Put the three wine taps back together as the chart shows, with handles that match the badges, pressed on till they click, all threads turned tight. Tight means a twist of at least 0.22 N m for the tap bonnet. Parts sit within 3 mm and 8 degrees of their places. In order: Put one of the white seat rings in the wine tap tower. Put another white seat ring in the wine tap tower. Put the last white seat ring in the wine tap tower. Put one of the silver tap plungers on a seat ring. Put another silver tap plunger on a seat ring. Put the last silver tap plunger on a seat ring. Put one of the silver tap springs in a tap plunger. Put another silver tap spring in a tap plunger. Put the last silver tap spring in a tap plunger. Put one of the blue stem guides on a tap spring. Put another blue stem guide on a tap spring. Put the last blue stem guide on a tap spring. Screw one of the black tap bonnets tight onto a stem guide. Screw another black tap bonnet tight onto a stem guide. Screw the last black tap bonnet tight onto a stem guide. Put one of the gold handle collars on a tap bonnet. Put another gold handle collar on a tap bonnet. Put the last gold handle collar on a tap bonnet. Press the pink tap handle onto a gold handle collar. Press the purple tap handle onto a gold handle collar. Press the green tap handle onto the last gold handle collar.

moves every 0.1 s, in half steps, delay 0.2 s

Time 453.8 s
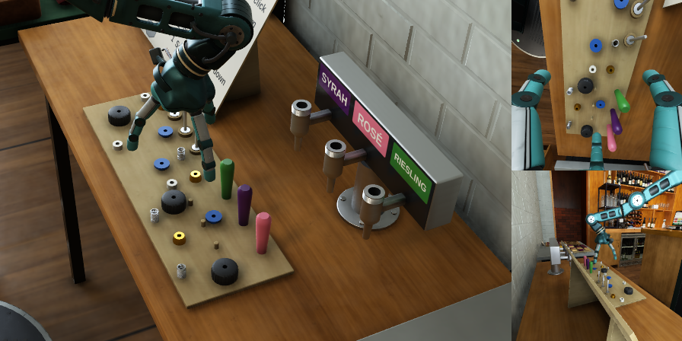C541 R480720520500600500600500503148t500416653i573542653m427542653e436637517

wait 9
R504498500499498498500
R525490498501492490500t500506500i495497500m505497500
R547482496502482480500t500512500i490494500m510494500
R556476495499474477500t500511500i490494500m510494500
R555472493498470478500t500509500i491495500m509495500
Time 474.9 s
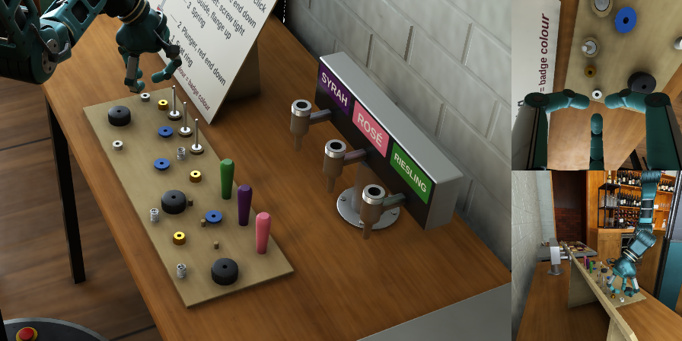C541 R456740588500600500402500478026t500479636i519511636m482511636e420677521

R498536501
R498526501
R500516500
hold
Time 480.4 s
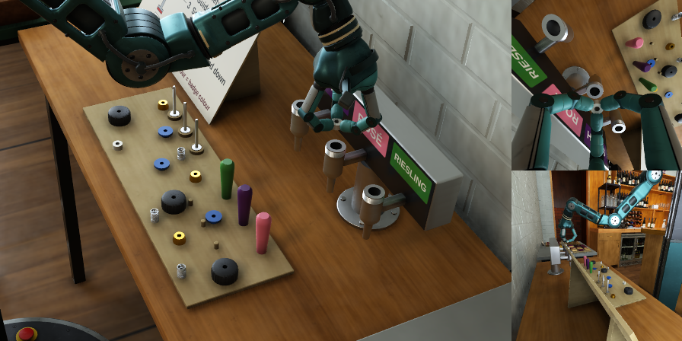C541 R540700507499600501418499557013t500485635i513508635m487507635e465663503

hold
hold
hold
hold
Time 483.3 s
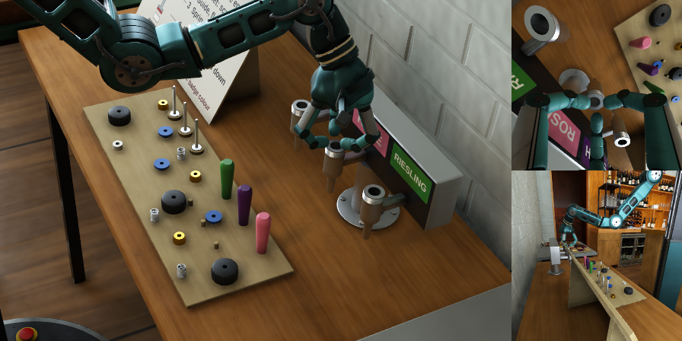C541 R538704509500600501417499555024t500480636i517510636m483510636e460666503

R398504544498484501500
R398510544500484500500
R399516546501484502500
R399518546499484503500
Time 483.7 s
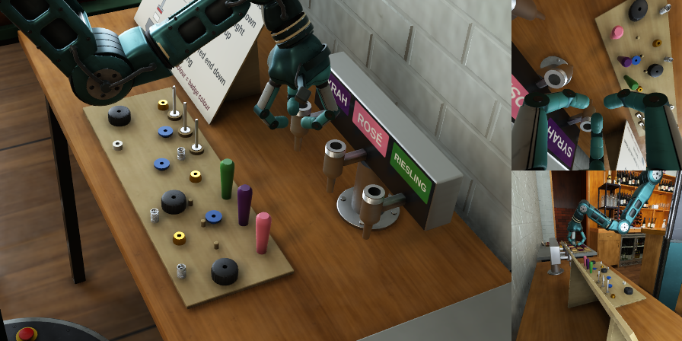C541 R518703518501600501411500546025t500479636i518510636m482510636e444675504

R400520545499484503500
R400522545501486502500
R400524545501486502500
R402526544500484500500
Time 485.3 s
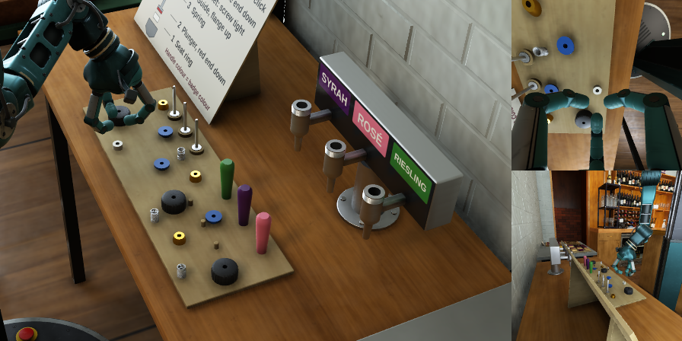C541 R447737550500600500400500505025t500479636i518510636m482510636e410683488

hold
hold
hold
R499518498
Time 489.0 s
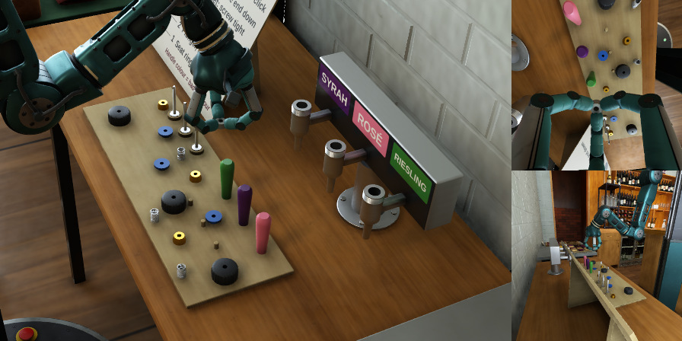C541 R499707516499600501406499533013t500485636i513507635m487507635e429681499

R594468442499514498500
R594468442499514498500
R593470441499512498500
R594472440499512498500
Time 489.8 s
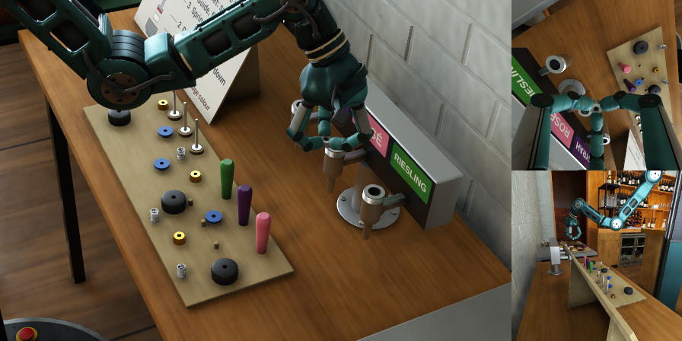C541 R539696490499600500414499551013t500485636i513507635m487507635e464664495

R561522461501510497500
R533536481
R511530495499502498500
R503514501
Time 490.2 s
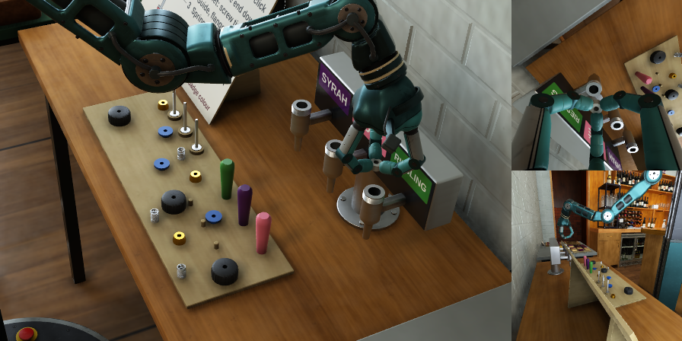C541 R553699481499600501417499556013t500485636i513507635m487507635e474655491

R499504503
hold
hold
hold
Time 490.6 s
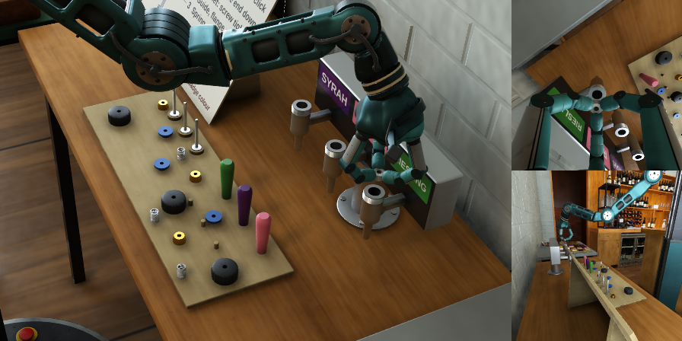C541 R553701482500600500418500557013t500485636i513507635m487507635e474655491

hold
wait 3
R498500501
hold
hold
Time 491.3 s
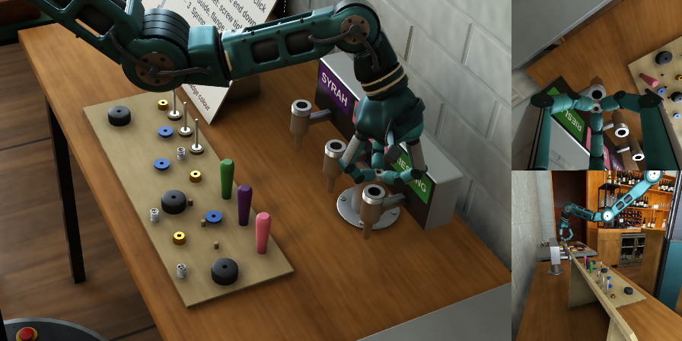C541 R553701482500600500418500557013t500485636i513507635m487507635e473656491

hold
R499512498
R499526498498500501500
R499530498497500502500
R500524500
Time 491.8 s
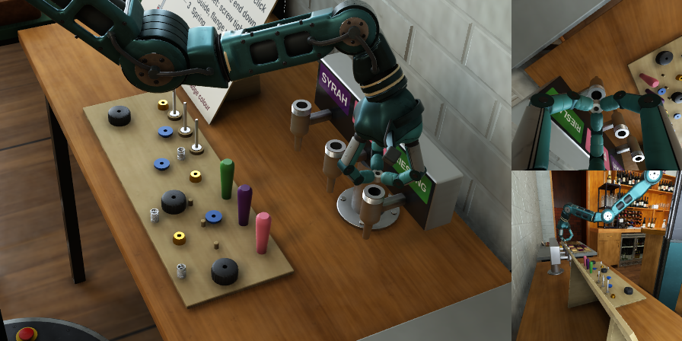C541 R552704481499600499418500557013t500485636i513507635m487507635e473656491

R500518500
R500514500
hold
hold
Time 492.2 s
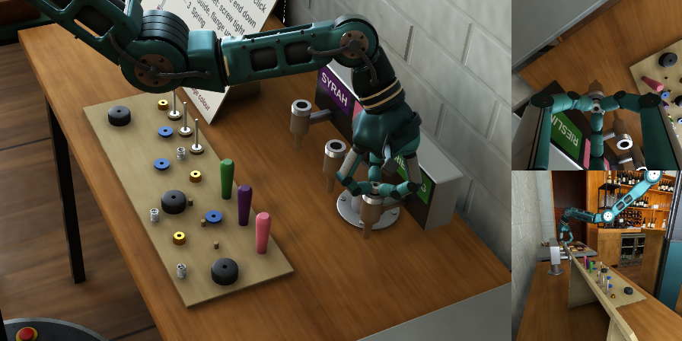C541 R552708482499600498418500557013t500485636i513507635m487507635e473656491

hold
Rt500502499i497499498m503498498
Rt500501500i499500500m501500500
Rt500499500i501500500m499500500
Rt500498500i502501500m498501500
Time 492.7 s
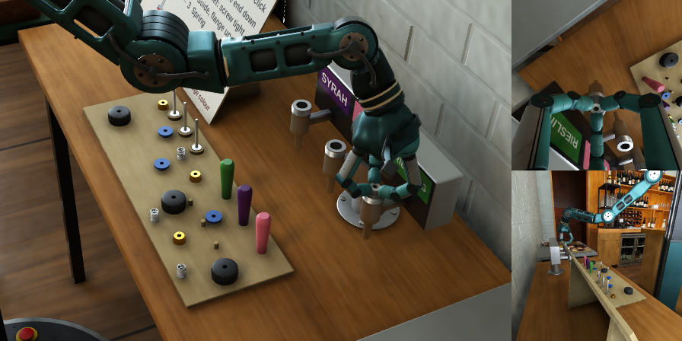C541 R553708481499600498418500557013t500485636i513507635m487507635e473656491

Rt500497500i502501500m498501500
Ri502501500m498501500
Rt500498500i502501500m498501500
Ri502501500m498501500
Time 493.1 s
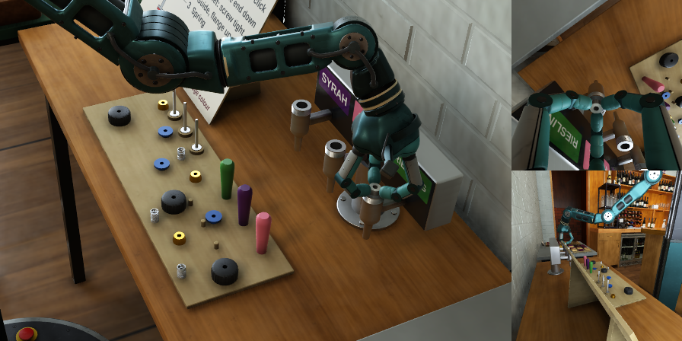C541 R553708481499600498418500557018t500482636i515508636m485509636e473656491

Rt500499500i502501500
Rt500499500
hold
Rm499500501
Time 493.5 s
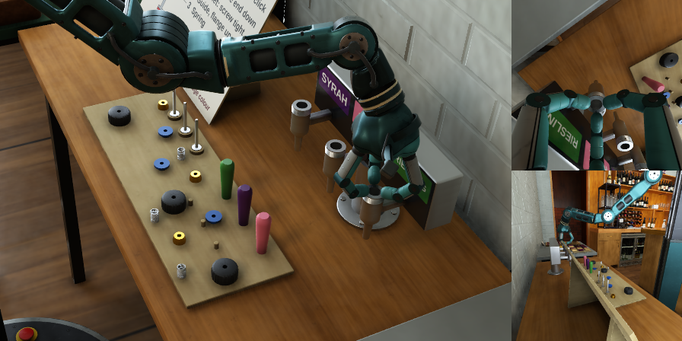C541 R553708481499600498418500557023t500480636i517510636m483510636e473656491

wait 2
R497476499
R491456494
R468468483
R446498475
R454524480i500500501
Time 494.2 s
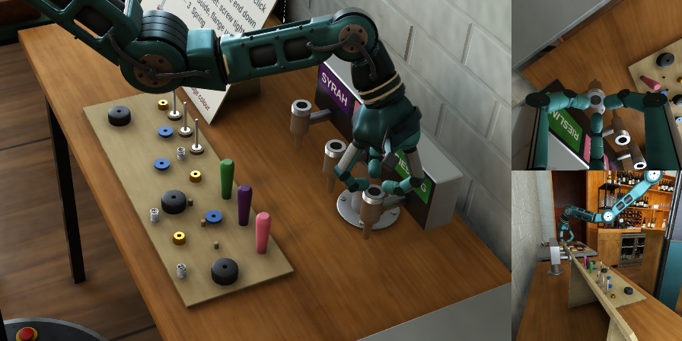C541 R551702481499600498417501556024t500480636i517510636m483510637e471658491

R478534488
R495528496
R500516500
hold
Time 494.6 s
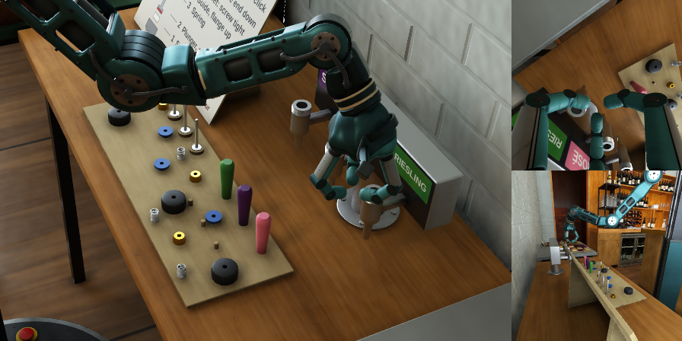C541 R543707477499600498417500556024t500480636i517510637m483510637e465664489

hold
hold
Rt500497503i502501502m498501502
R500500500t500484512i514508511m486508511
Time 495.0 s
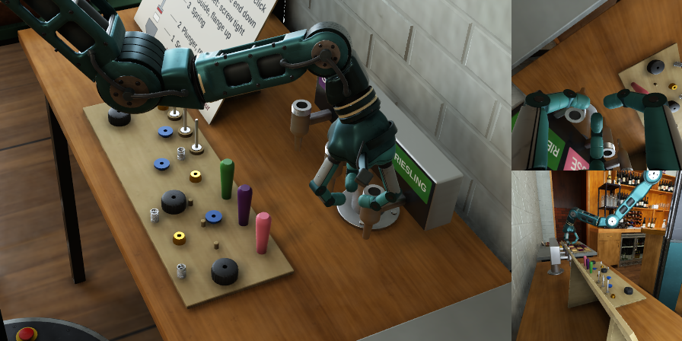C541 R544708477499600498417500557024t500480636i517510637m483510637e465664489

Rt500464518i534520518m466520518
Rt500446513i548527513m453527513
Rt500453504i542524504m458524504
hold
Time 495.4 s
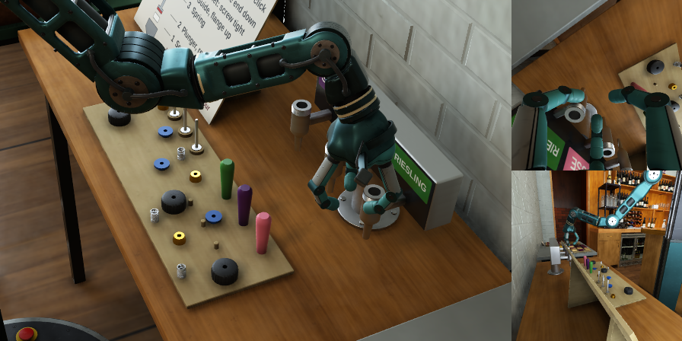C541 R544708477499600498418500557075t500454652i539523653m460523652e465664489

hold
Rt500497499
hold
Rt500501500m501500500
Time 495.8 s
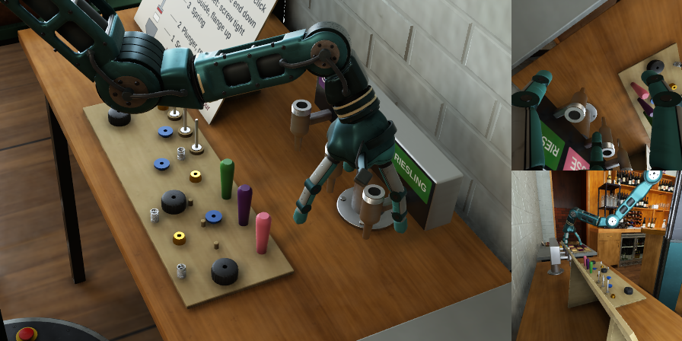C541 R543708477499600498418500557148t500416653i573542653m427542653e465664489

Rt500509503i494496502m506496502
hold
Rt500509503i494496502m506496502
Rt500509503i494496502m506496502
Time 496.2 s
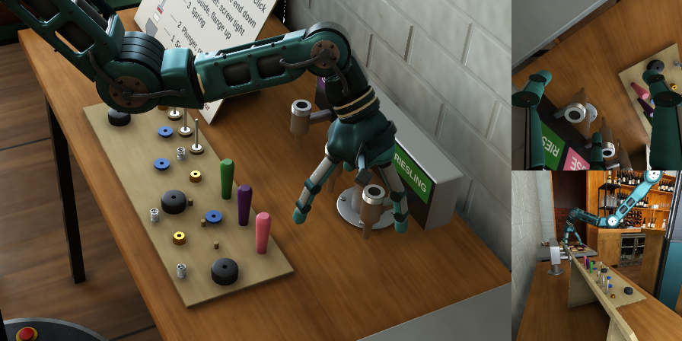C541 R543708477499600498418500557144t500421654i570540654m430540654e465664489

Rt500509502i494496502m506496502
Rt500509502i494496502m506496502
Rt500509502i494496502m506496502
Rt500509501i494496501m506496501
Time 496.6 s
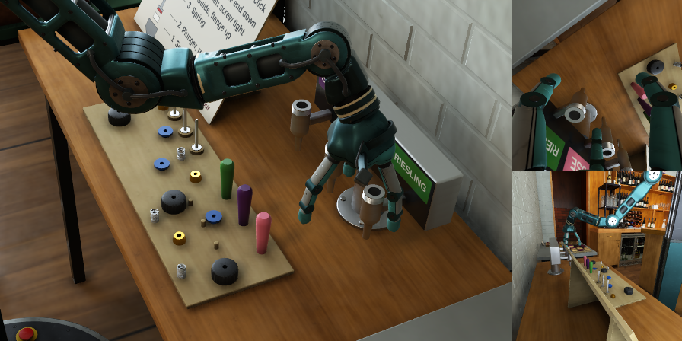C541 R543708477499600498418500557125t500432658i563536656m437536656e465664489

Rt500509501i493496501m506496501
Rt500509501i493496501m507496501
Rt500509501i493496501m506496501
Rt500509501i493496501m507496501
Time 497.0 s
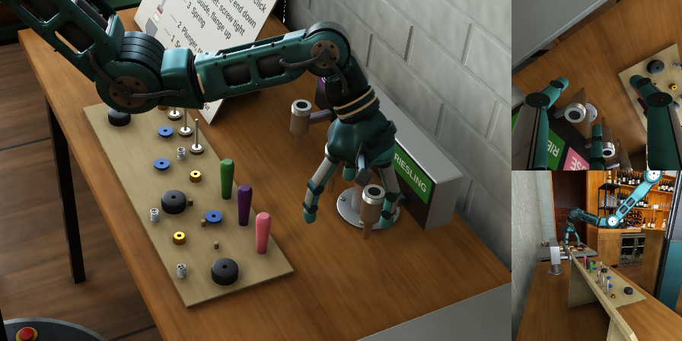C541 R543708477499600498418500557107t500443659i555532658m445532658e465664489

R496488505t500484492i513508494m487507494
R486468516t500487492i510506494m490506494
R470460538500498500500t500495494i507504495m494504495
R450470563500496500500t500510498i496498498m504498498
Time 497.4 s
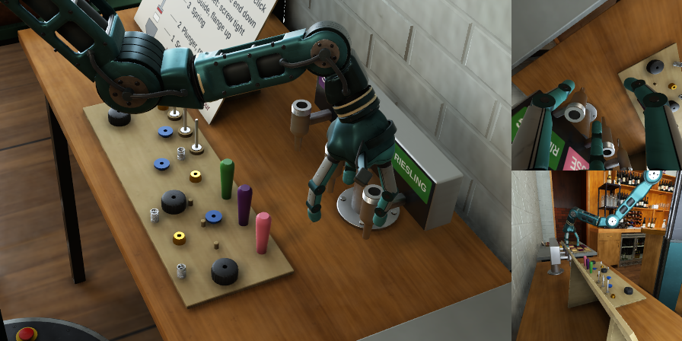C541 R543706478499600498418500557108t500442657i555532656m445532656e464664490

R436482581500496500500t500514499i492495499m508495499
R431490589501496502500i491495500m509495500
R429496590501496502500t500502500i490494500m510494500
R431500589501496502500i490494500m510494500
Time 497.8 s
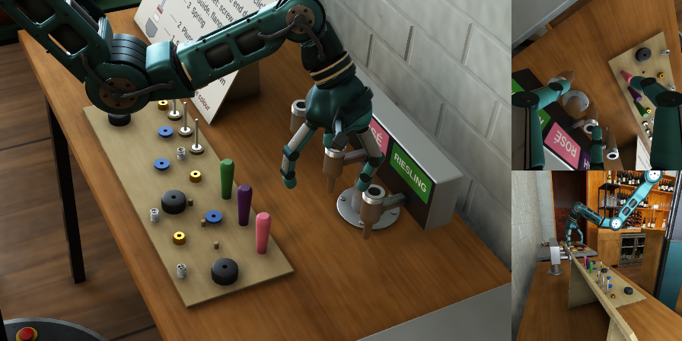C541 R532701492500600498416501555099t500450652i553531653m447531652e456670497

R430502587501496502500t500499500i490494500m510494500
R430504587501496502500t500505500i490494500m510494500
R430508587503496501500t500511500i490494500m510494500
R431508589503496501500t500512500i489494500m511494500
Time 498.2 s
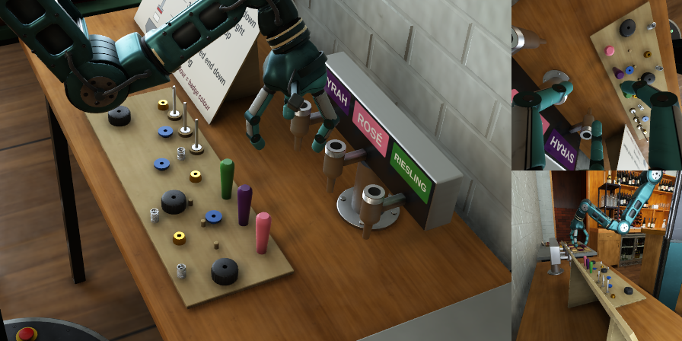C541 R518700511500600499415501552081t500450652i542524653m458524653e446674503

R432510586501496502500t500512500i489494500m511494500
R432512586500496500500t500512500i489494500m511494500
R432516586500494500500t500512500i489494500m511494500
R433518588t500512500i489493500m511494500
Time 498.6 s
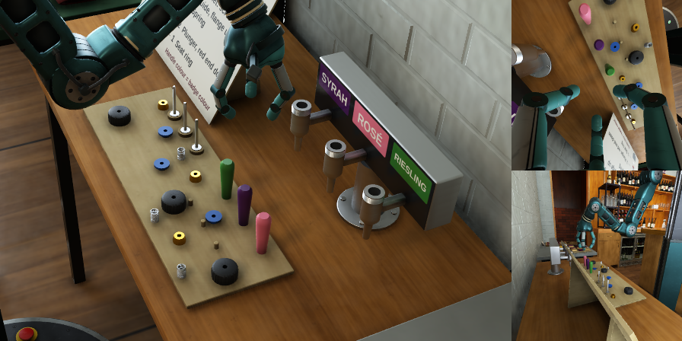C541 R503702529500600499413501550052t500465653i529517653m471517653e437677509

R432522586501496502500t500510500i493496500m507496500
R433526585501496502500t500504499i494497498m506497498
R437536580501496502500t500502500i497498500m502499500
R441548575503496501500t500501499i498499499m502499499
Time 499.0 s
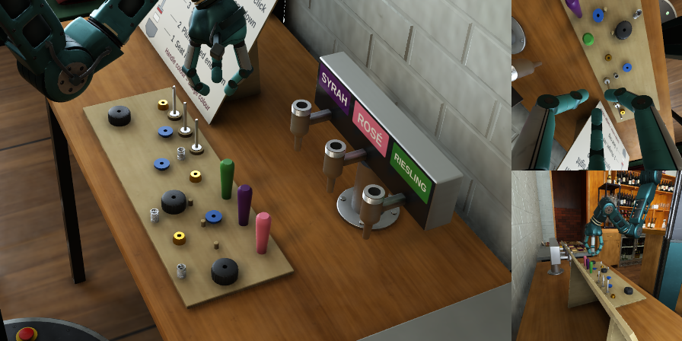C541 R489707548501600499412501547025t500479653i518510653m482510653e431677514

R456556557503496501500t500505499i495497498m505497498
R476556529t500501500i499500500m500500501
R492542510t500502500i496498499m503498499
R498522501t500500501i501501501m499500501
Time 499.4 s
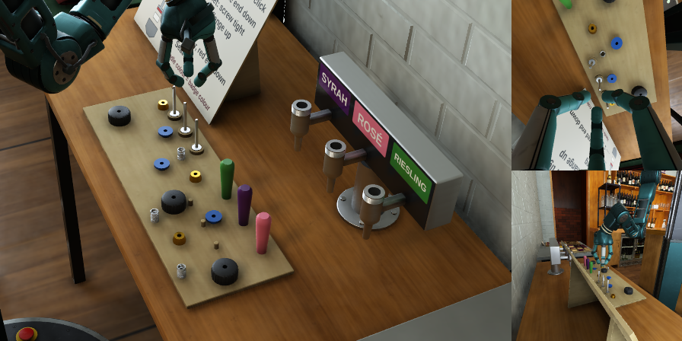C541 R478717562500600500410501544017t500482652i514508651m486508651e427677517

Rt500501499i498499499m502499499
Rt500505498i495497497m506496497
Rt500500501i502501501m499500501
R500500500
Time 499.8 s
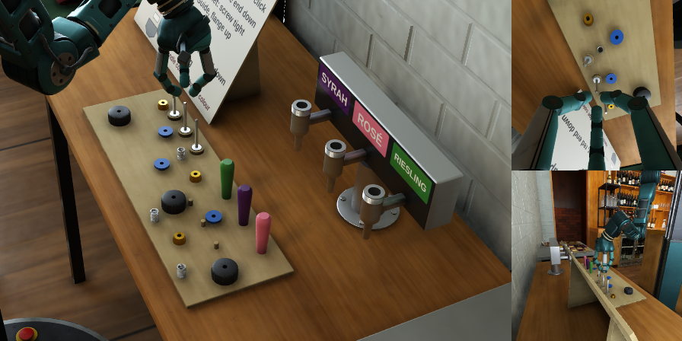C541 R477721563500600500410500544016t500483652i513507651m486508652e427678516

hold
R502512499
R502530499
R500542500
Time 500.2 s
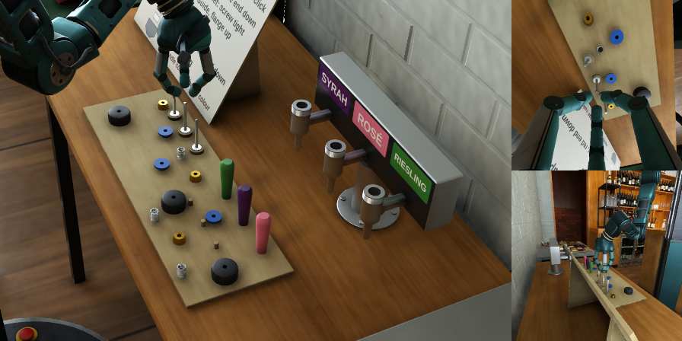C541 R477721563500600500410500544018t500483653i515508652m486508653e427678516

R500542500
R500534500
R499524498
R500512500
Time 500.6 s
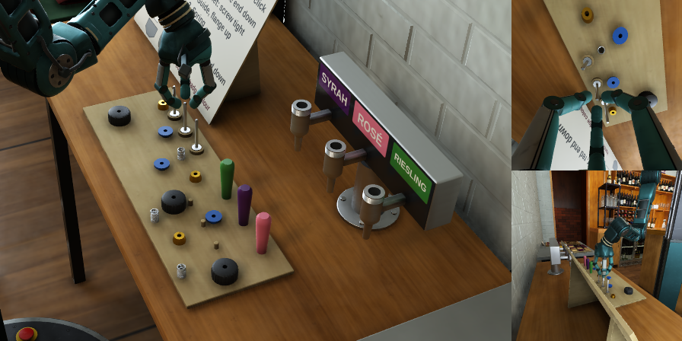C541 R478730563500600500410500544018t500483653i515509652m485508653e426678515

hold
R500500500
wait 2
Rt500506500i496498500m505497500
hold
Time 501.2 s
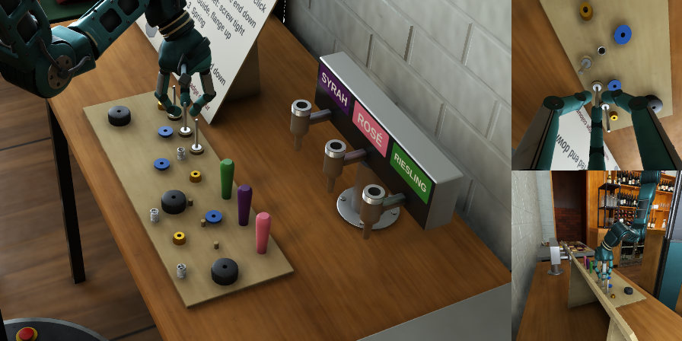C541 R478732563500600500410500544018t500483653i515509652m485508653e426678515

Rt500506500i495497500m505497500
Rt500506500i495497500m505497500
Rt500506500i495497500m505497500
Rt500506499i495497499m505497499
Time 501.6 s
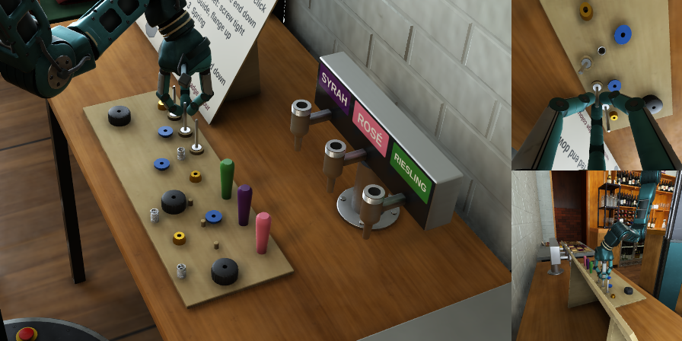C541 R478732563500600500410500544005t500490653i510506653m491505653e426678515

Rt500504497i495497497m505497497
Rt500509495i489494493m511494493
Rt500513492i484491489m517490488
Rt500514492i483490488m517490488
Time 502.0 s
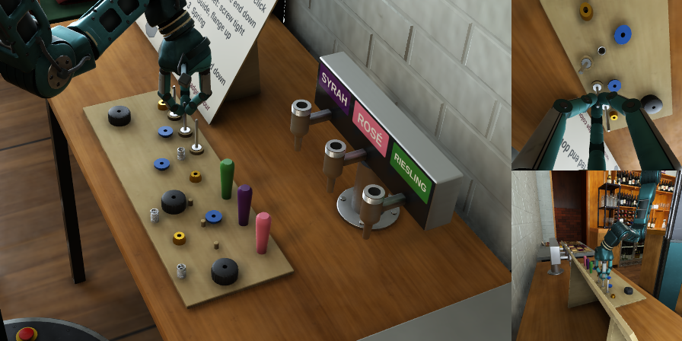C541 R478732563500600500410500544002t500492653i509505653m492504653e426678515

hold
R500484500t500512493i484491489
R500458500
R510430496500502500500
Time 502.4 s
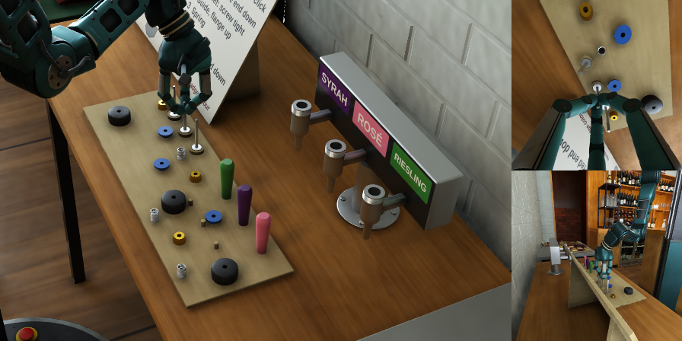C541 R478731563500600500410500544000t500493652i508505652m493504652e426678515

R525410487500504500500
R543404475500506500500
R559410467498506501500
R570422460498506501500
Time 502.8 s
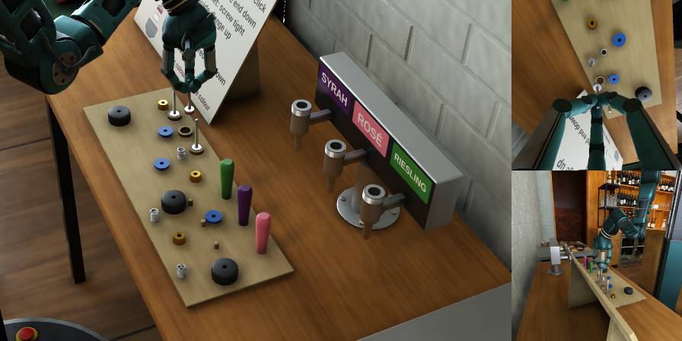C541 R482714560501600501411500546000t500493652i508505652m493504652e430677517

R575428457500506500500
R578434455500506500500
R581438453500506500500
R586444452499506498500
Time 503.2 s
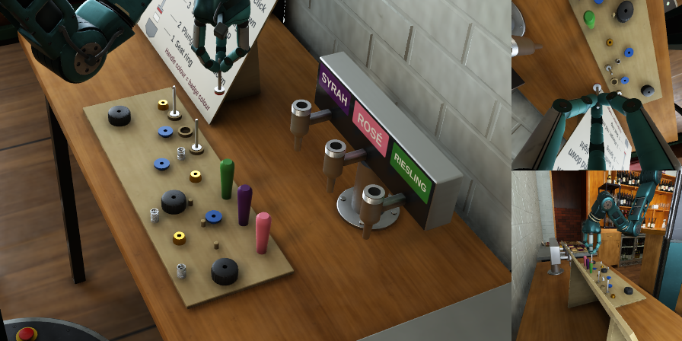C541 R498698551500600501414500550000t500493652i508505652m493504652e441672520

R588448451499506498500
R589454450500506500500
R591462449500506500500
R576480456499506498500
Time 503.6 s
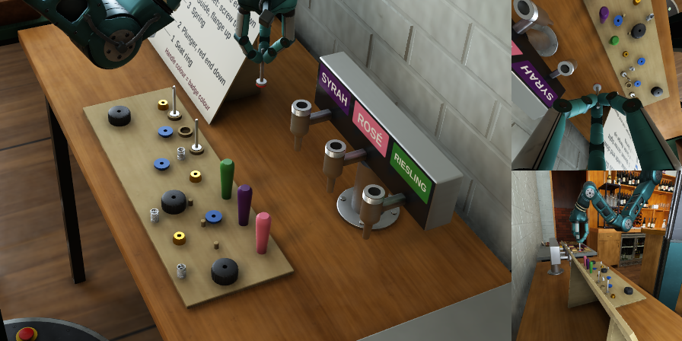C541 R516687540500600501416500554000t500493652i508505652m493504652e455665519

R550506470499504498500
R524520485
R507514496
R500506500
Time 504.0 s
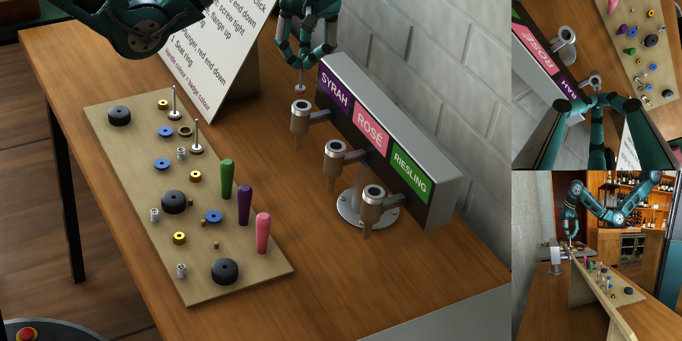C541 R528686533499600500417499556000t500493652i508505652m493504652e462661517

hold
hold
hold
R501514502
R501528502i483491489m517492488
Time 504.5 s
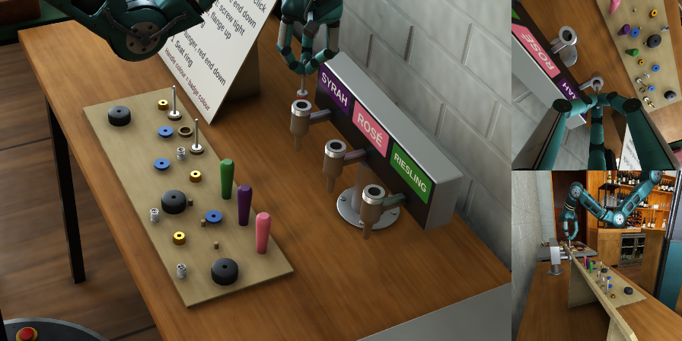C541 R528687533500600500417500556000t500493652i508505652m493504652e462661517

R499528503i483491489m517492488
R500520500i483491489m517492489
Ri483491489m517492489
Ri483491489m517492489
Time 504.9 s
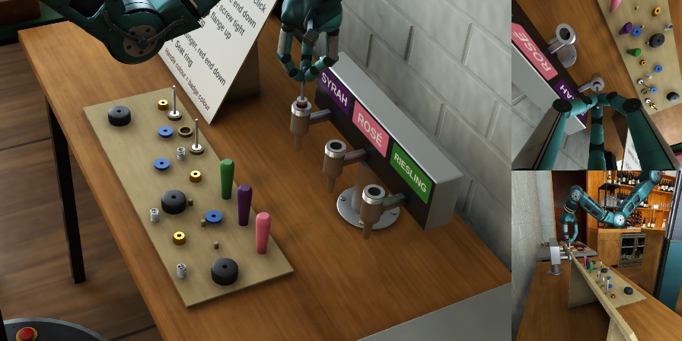C541 R528692534500600500417500556000t500493652i508505652m493504652e460662516

Ri483491489m517492489
Ri483491489m517492489
Ri483491489m517492489
R498496501i483491489m517492489
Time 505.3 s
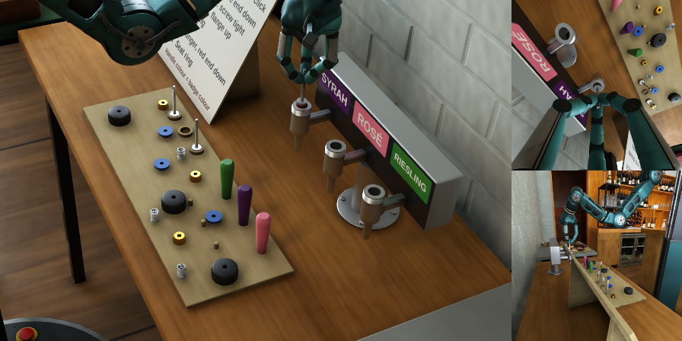C541 R528692533500600500417500556000t500493652i508505652m493504652e460662516

R498490501i483491489m517492489
Ri483491489m517492489
Ri483491489m517492489
Ri483491489m517492490
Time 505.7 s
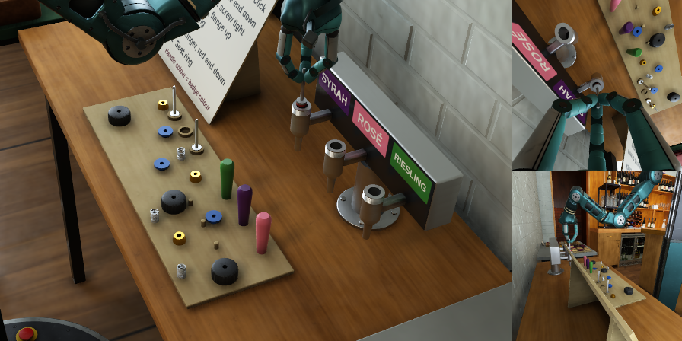C541 R528691534500600500417500556000t500493652i508505652m493504652e461662516

Ri483491489m517492490
R500498500i483491489m517492489
Ri483491489m517492489
Ri483491489m517492489
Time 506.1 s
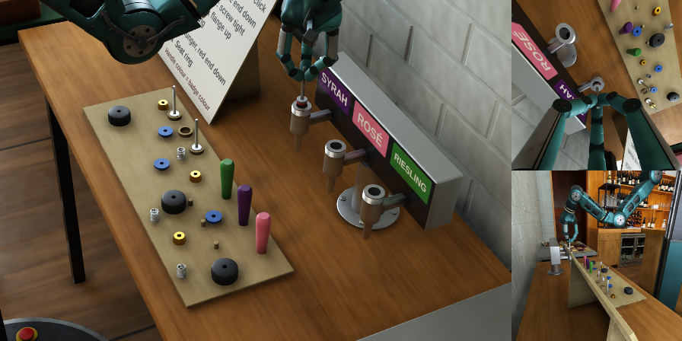C541 R528691534500600500417500556000t500493652i508505652m493504652e461662516

Ri483491489m517492489
Ri483491489m517492489
R501508497i483491489m517493489
R501514497i483491489m518493489
R501512497i483491489m517493489
Ri483491489m517493489
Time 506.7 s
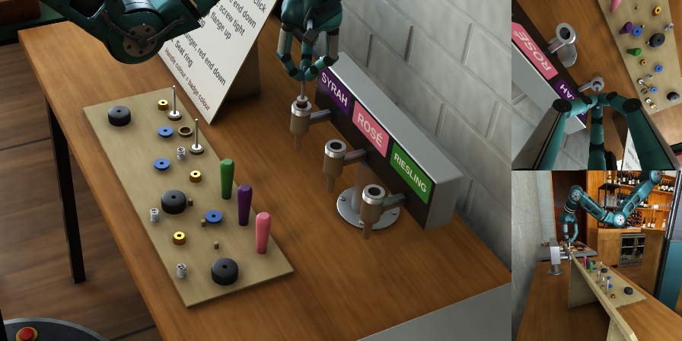C541 R528692533500600500417500556000t500493652i508505652m493504652e460662516

Ri483491489m517493489
Ri483491489m517493489
R500502500i483491489m517493489
R500514500i483491489m517493489
R500528500i483491489m518493489
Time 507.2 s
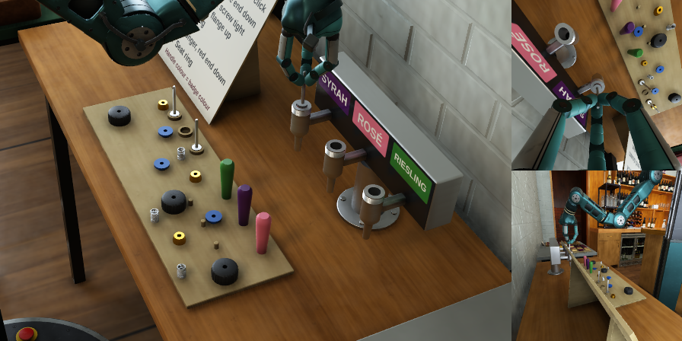C541 R528693533500600500417500556000t500493652i508505652m493504652e460663516

R500532500i483491489m518493489
R498530501i483491489m518493489
R500522500i483491489m518493489
R500514500i483491489m518493489
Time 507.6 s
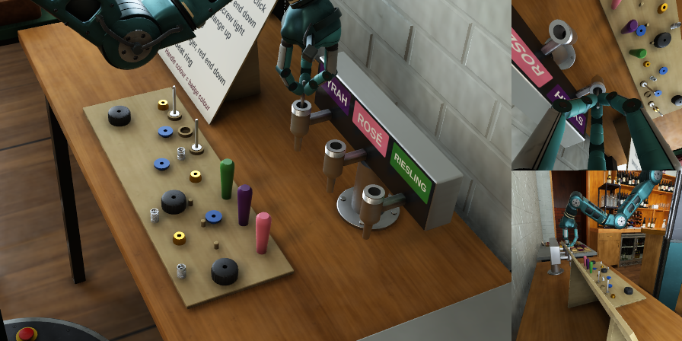C541 R528699533500600500417500556000t500493652i508505652m493504652e459664515

R500508500t500511494i483491489m518493489
Ri482491489m518493489
Ri482491489m518493489
Ri482491489m518493489
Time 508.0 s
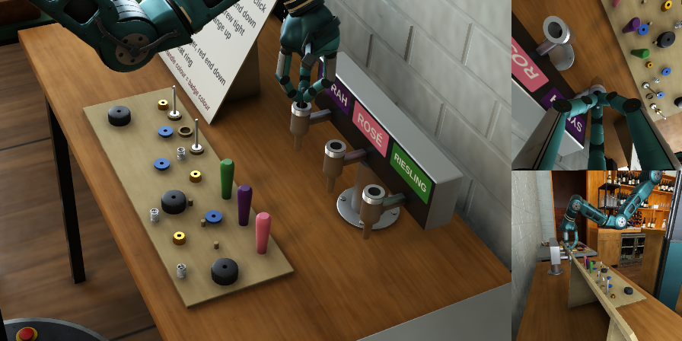C541 R528701533500600500417500556000t500493652i508505652m493504652e458664515

Rt500509496i486493492m514495493
Rt500503499i495498498m505498498
Rt500499500i501500500m499500500
hold
Rt500498499i501501499m499501499
Rt500498499i502501499m498501499
Rt500494500i505503500m495503500
Rt500494500i505503500m495503500
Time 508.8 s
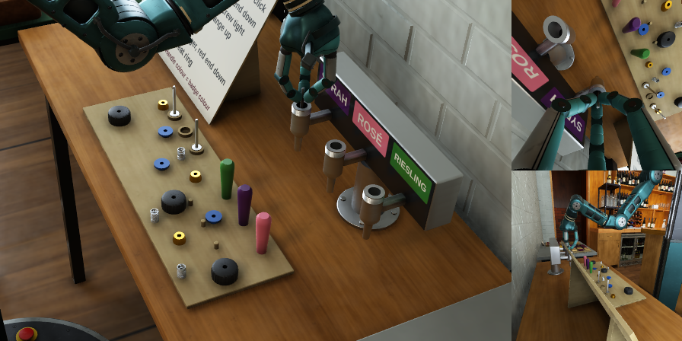C541 R528701533500600500417500556005t500490652i510506652m491505652e458665515

Ri502501500
hold
hold
hold
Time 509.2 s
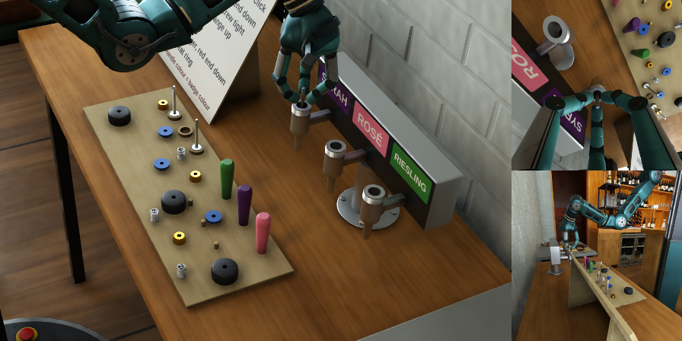C541 R528701533500600500417500556016t500484652i514508652m486508652e458665515

R497474502t500499500i501501500
R490450506500498500500m499500500
R465444527500496500500
R438458544500494500500
R420478556498492501500
